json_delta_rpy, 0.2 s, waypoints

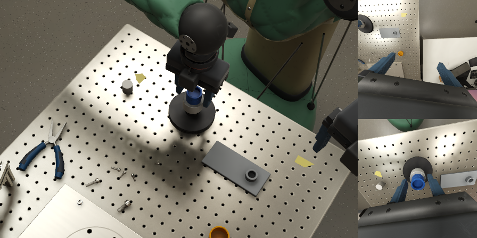R 507 208 958, 0 0 -100, -35 94 0, 52. L 525 551 1194, 0 0 -100, 0 100 0, 110. Camera 953 623 1929, -35 -35 -87, -76 64 5

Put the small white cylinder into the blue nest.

{"right": {"position": {"x": 0.4, "y": 0.2, "z": 1.6}, "rotation": {"roll": -0.1, "pitch": 0.0, "yaw": 0.0}}, "left": {"position": {"x": 0.1, "y": 0.3, "z": -0.2}, "rotation": {"roll": 0.0, "pitch": 0.1, "yaw": 0.0}}}
